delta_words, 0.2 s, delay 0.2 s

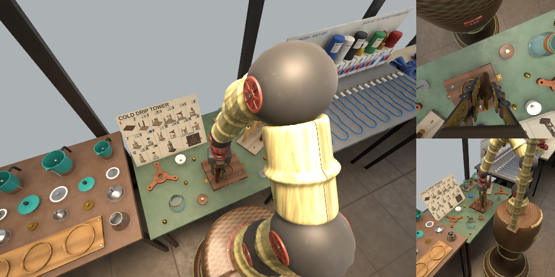R 46 812 382, 1 100 0, -100 0 -7, 23. Base. Head -23 55. Camera 961, 0 82 57, 100 0 0

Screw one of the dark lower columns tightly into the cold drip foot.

R right 1 down 7 near 2 tipaway 1 close 10 B500500500
